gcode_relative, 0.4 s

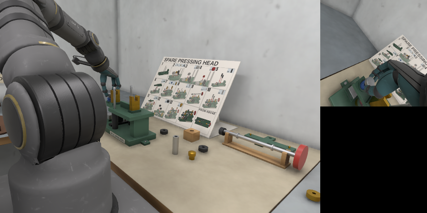R 371 460 949, 2 4 -100, 96 26 3, 20, tips 14 23 104, 18 56 106, 4 55 104. Base. Camera -16 -294 1117, 63 73 -25, 76 -64 3

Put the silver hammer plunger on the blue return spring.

G91 G1 X0.5 Y0.3 Z-5.5 A0.0 B0.0 C0.0 S17.2
M100 (thumb) -1.0 -8.4 2.5
M100 (index) 0.4 6.0 1.0
M100 (middle) -0.1 2.6 2.0
